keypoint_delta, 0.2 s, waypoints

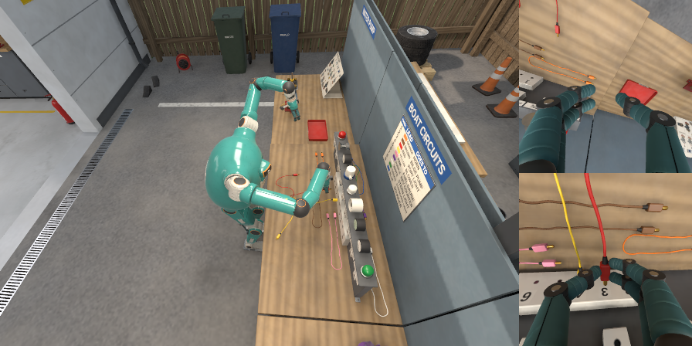R 335 1283 869, 22 97 9, -1 -9 100, 9, tips 0 -14 145, 12 13 146, -12 12 146. L 168 1042 1289, 22 97 5, -27 1 96, 28, tips 0 23 145, 12 -22 146, -12 -22 146. Base. Camera 2197, -5 78 62, 100 7 0

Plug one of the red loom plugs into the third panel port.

R515534500498500508498501490t500526485i500480491m500477488 L500500500499500504501500496t500499500i500500500m500500500 B500500500
